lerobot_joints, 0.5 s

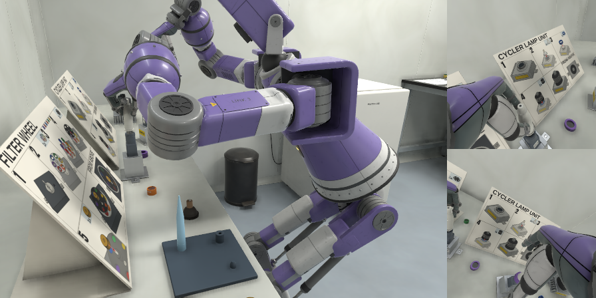R joints 121 60 -35 118 -99 115 -133, 454 -268 304, 0 0 -100, 100 0 0, 96, tips 15 -12 123, 21 106 124, 4 106 125, -13 107 122. L joints 120 30 -65 112 65 -82 75, 528 -36 197, -5 -36 -93, -98 18 -1, 9, tips 14 -31 124, 15 -64 125, 7 -45 63, -11 -43 56. Torso joints 294. Base. Camera 335 872 423, -8 -93 -36, -100 9 0
{"right_j1.pos": 121.3, "right_j2.pos": 60.3, "right_j3.pos": -34.8, "right_j4.pos": 118.4, "right_j5.pos": -98.9, "right_j6.pos": 114.7, "right_j7.pos": -133.3, "right_grip.pos": 100, "right_thumb_x.pos": 14.9, "right_thumb_y.pos": -12.0, "right_thumb_z.pos": 123.1, "right_index_x.pos": 21.1, "right_index_y.pos": 105.6, "right_index_z.pos": 124.2, "right_middle_x.pos": 3.9, "right_middle_y.pos": 106.3, "right_middle_z.pos": 125.3, "right_ring_x.pos": -12.5, "right_ring_y.pos": 106.7, "right_ring_z.pos": 121.6, "left_j1.pos": 120.1, "left_j2.pos": 29.7, "left_j3.pos": -65.0, "left_j4.pos": 111.7, "left_j5.pos": 65.1, "left_j6.pos": -81.7, "left_j7.pos": 74.9, "left_grip.pos": 9, "left_thumb_x.pos": 13.9, "left_thumb_y.pos": -30.6, "left_thumb_z.pos": 124.0, "left_index_x.pos": 15.5, "left_index_y.pos": -63.9, "left_index_z.pos": 125.0, "left_middle_x.pos": 6.8, "left_middle_y.pos": -45.1, "left_middle_z.pos": 62.6, "left_ring_x.pos": -10.7, "left_ring_y.pos": -43.4, "left_ring_z.pos": 55.5, "t1.pos": 294.3, "forward.pos": 0.0, "left.pos": 0.0, "turn_left.pos": 0.0}

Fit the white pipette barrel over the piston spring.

{"right_j1.pos": 121.3, "right_j2.pos": 60.3, "right_j3.pos": -34.8, "right_j4.pos": 118.4, "right_j5.pos": -98.9, "right_j6.pos": 114.7, "right_j7.pos": -133.3, "right_grip.pos": 100, "right_thumb_x.pos": 14.9, "right_thumb_y.pos": -12.0, "right_thumb_z.pos": 123.1, "right_index_x.pos": 21.1, "right_index_y.pos": 105.6, "right_index_z.pos": 124.3, "right_middle_x.pos": 3.9, "right_middle_y.pos": 106.3, "right_middle_z.pos": 125.3, "right_ring_x.pos": -12.6, "right_ring_y.pos": 106.7, "right_ring_z.pos": 121.6, "left_j1.pos": 119.0, "left_j2.pos": 30.0, "left_j3.pos": -65.5, "left_j4.pos": 112.3, "left_j5.pos": 64.0, "left_j6.pos": -81.1, "left_j7.pos": 75.2, "left_grip.pos": 0, "left_thumb_x.pos": 15.1, "left_thumb_y.pos": -41.4, "left_thumb_z.pos": 121.1, "left_index_x.pos": 16.6, "left_index_y.pos": -53.9, "left_index_z.pos": 122.0, "left_middle_x.pos": 6.8, "left_middle_y.pos": -45.2, "left_middle_z.pos": 62.5, "left_ring_x.pos": -10.8, "left_ring_y.pos": -43.4, "left_ring_z.pos": 55.5, "t1.pos": 294.3, "forward.pos": -0.1, "left.pos": -0.1, "turn_left.pos": 0.0}
